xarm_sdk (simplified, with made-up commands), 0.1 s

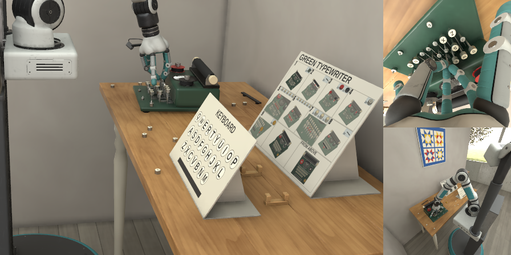R 477 199 86, 26 -2 -97, 96 -8 26, 5, tips 0 -10 147, 110 -36 131, 7 8 147, -7 8 147, -111 -36 131. Base. Camera 29 -1715 580, 27 90 -33, 96 -27 7
arm.set_servo_cartesian([477.0, 199.2, 85.5, 164.8, 0.1, 85.4])
arm.set_gripper_position(26)
arm.move_thumb(0.0, -9.7, 146.6)
arm.move_index(110.5, -35.6, 131.5)
arm.move_middle(6.8, 8.2, 146.8)
arm.move_ring(-7.2, 8.1, 146.9)
arm.move_little(-111.3, -36.1, 130.7)
base.move(0.0, 0.0, 0.0)

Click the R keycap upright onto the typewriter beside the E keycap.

arm.set_servo_cartesian([475.3, 199.0, 78.8, 165.0, 0.2, 85.4])
arm.set_gripper_position(21)
arm.move_thumb(0.0, -9.4, 146.6)
arm.move_index(113.5, -36.5, 128.4)
arm.move_middle(5.1, 8.4, 146.7)
arm.move_ring(-4.8, 9.0, 146.5)
arm.move_little(-113.1, -36.6, 128.8)
